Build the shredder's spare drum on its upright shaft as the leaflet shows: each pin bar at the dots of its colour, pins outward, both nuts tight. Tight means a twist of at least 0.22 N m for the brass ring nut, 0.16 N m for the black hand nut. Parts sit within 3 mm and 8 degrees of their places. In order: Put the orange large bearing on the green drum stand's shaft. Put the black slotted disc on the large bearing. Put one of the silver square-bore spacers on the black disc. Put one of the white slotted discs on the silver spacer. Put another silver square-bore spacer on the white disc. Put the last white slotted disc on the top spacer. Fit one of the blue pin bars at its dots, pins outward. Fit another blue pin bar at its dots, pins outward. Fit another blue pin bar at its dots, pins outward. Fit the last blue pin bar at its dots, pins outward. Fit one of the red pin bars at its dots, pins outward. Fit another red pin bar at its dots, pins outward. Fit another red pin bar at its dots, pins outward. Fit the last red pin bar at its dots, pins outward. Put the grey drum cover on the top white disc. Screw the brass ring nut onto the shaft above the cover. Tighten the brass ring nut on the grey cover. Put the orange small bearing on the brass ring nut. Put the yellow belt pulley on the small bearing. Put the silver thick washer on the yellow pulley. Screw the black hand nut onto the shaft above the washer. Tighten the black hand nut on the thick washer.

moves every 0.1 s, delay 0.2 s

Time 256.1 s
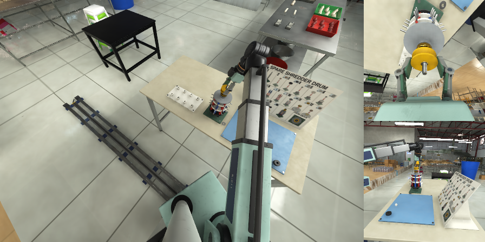C561 R562627377474596503487500401058e572578352

hold
hold
R502494499
R503486499
R505472497500502499500
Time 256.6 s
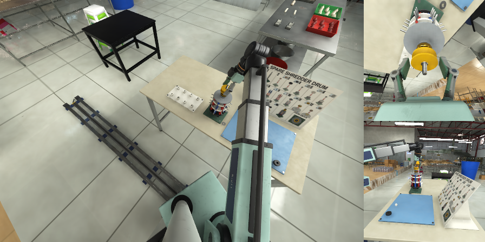C561 R562627377474596503487500401070e572579352

R505460495501504499470
R503450491501508498500
R500448486502511497500
R499464480502513497500
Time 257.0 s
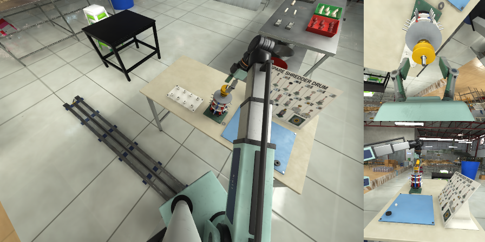C561 R563619377474597504485500401070e573572351

R500487474501512498500
R504518468501511498500
R507541465501509498500
R508555462501509498500
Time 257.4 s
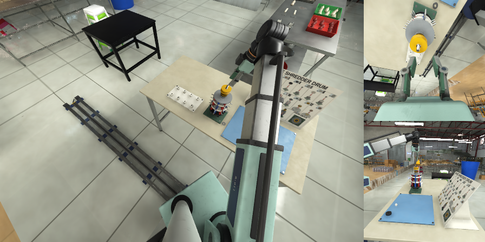C561 R564606371479597509471503404040e571560343

R509560463501508498500
R510561466500508499500
R511562472500508499500
R512564480499509499500
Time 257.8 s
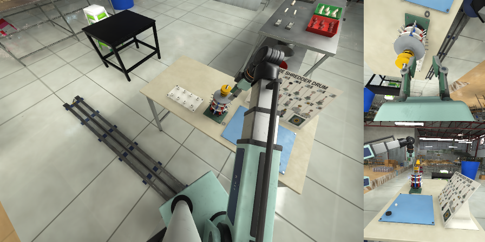C561 R566622358482598513461505408040e571575328

R512565487498509498500
R513567495497509498500
R514567502497509498500
R514566507496508499500
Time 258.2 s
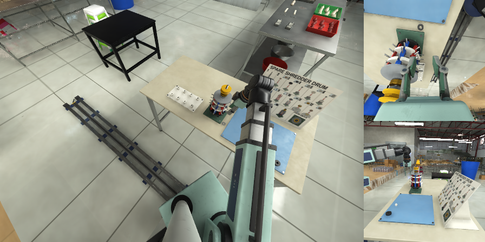C561 R570645350484598513452504412040e572594319

R513562509496508499500
R510549508497506499500
R507534506498505499500
R504517503
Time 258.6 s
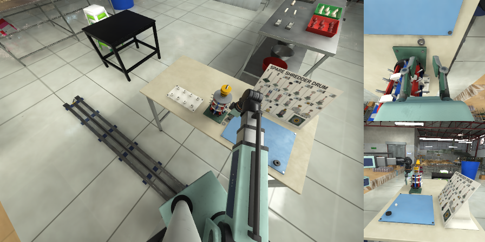C561 R575668352487599510443501418040e575612322

R502507501
hold
hold
hold
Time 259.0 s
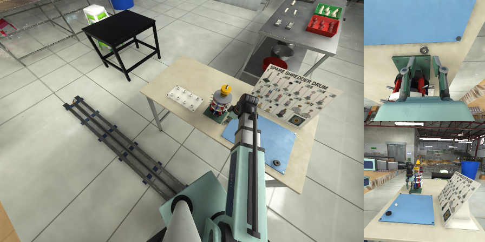C561 R577676353488599509440500420040e576619324

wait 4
R498504501
R496508503
R495515504
R495519504
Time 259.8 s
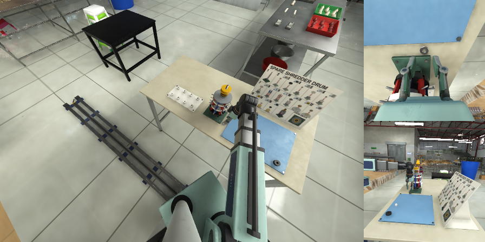C561 R576677353488599509440500420040e576620324

R497521503
R498521501
R500518500501500501500
R500514500
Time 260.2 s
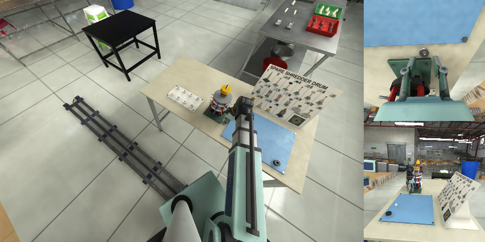C561 R575684354488599509440500420040e575625325

R500510500
R500507500500500500500
hold
hold
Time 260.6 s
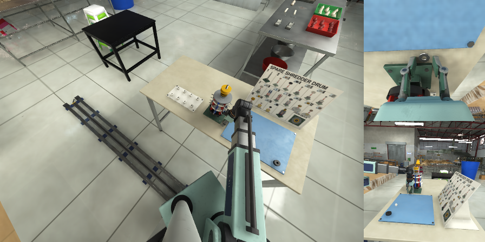C561 R575688355487599510440500420040e575629325

R500500500500500500461
hold
hold
hold
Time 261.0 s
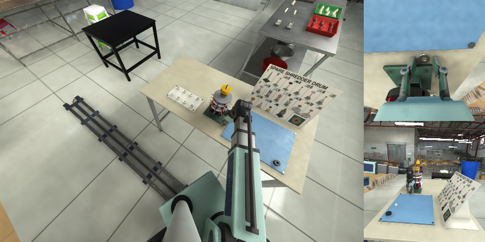C561 R575689354487599510440500420039e575630325

hold
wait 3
R501494500
R502487499
R503473497
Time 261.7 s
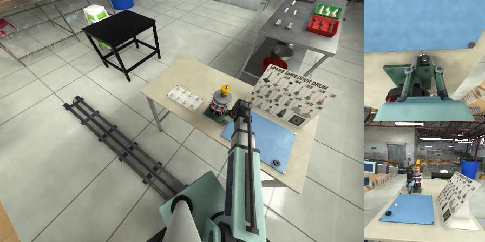C561 R575689354487599510440500420025e575630325

R502460496
R499446496
R496435496
R493428497499500500500
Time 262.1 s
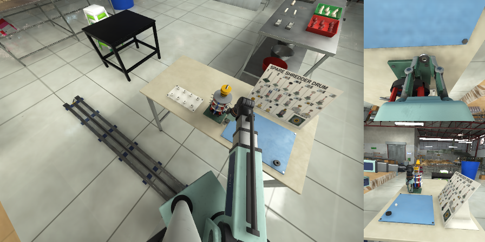C561 R576681354487599510440500420025e576623324

R491425497
R490424497
R490424497
R490423497
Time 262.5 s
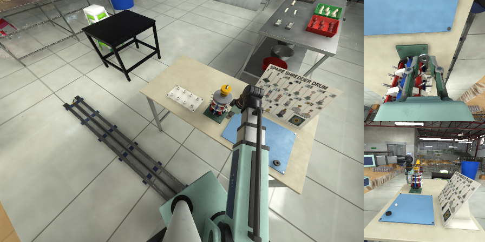C561 R574657353487599510440500420025e574604323

R490424498499499500500
R490425499
R490429502
R490441512499500501500
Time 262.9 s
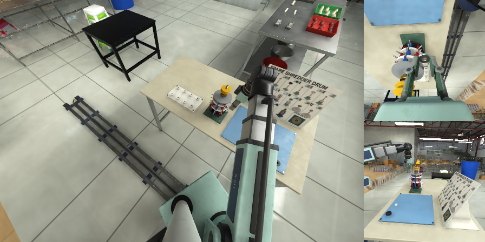C561 R570631352488599509440500420025e571582323

R490456524
R489478542498500500500
R489496555
R490510558
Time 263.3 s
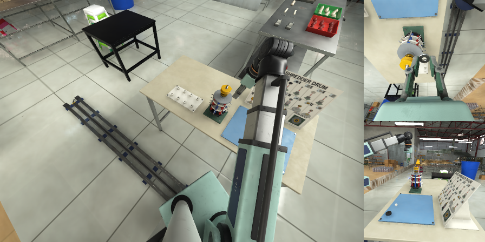C561 R567609355487599508440499420025e569563328

R492517553499500500500
R494517535
R497515518
R499509505
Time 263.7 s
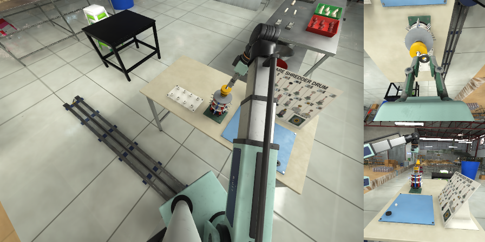C561 R564610373488599506440497420025e566563347

hold
hold
hold
hold
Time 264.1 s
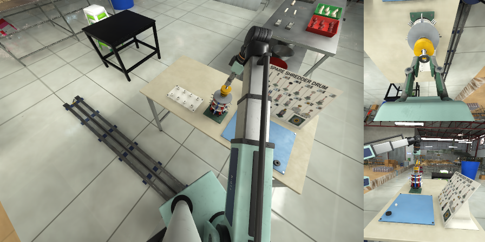C561 R563614378488599506440497420025e566566351

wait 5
R500501500501500501500
hold
R501503499502500502500
R501504500
R500505500
R500506500
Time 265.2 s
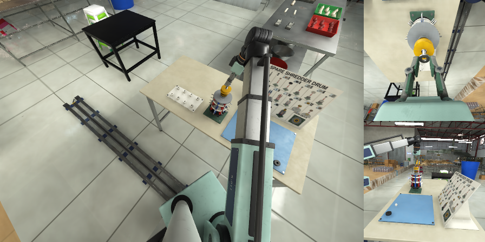C561 R563615378486599507440498420025e566567350

R500506500
R500506500
R500506500
R500507500
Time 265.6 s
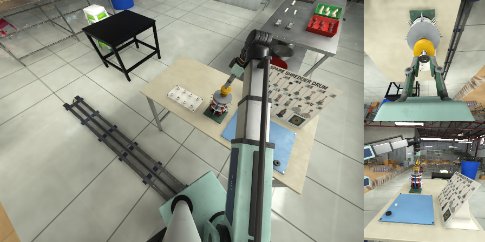C561 R563617378486599508440498420025e567568350

R500507500
R500507500
R500506500
R500506500
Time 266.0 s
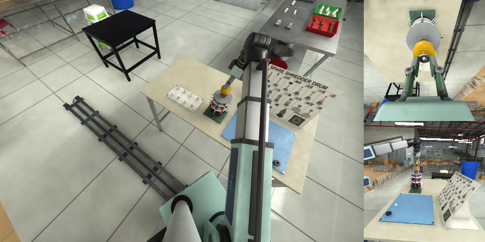C561 R563619378486599508440498420025e567570350

R500505500
R500504500
hold
hold
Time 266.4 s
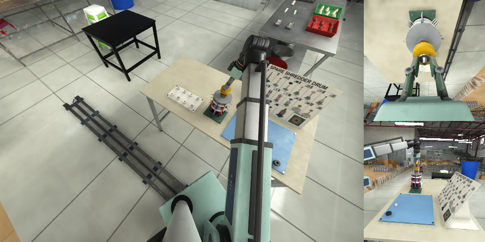C561 R563621378486599508440498420025e567572350

hold
R500500500500500500513
hold
hold
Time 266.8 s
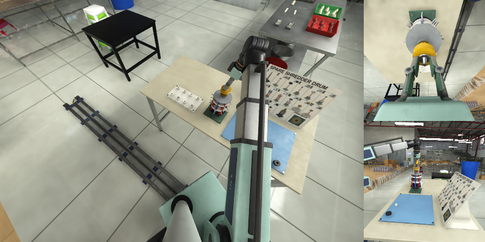C561 R563622378486599508440498420025e567573350

hold
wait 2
R501494499
R503487498500500500512
R508483492500498500500
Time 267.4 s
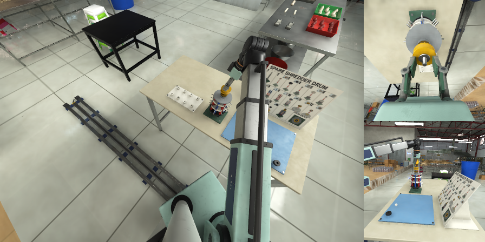C561 R563622378486599508440498420038e567573350

R514484485500496499500
R525499473499492499500
R534515461499488498500
R540527453499485498500
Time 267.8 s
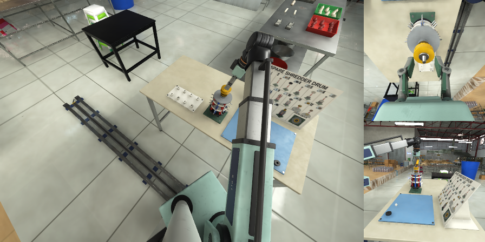C561 R565617375486599508442498419050e569569348

R542532449499484498500
R543533449499484497500
R543534449499484497500
R543534449499484497500
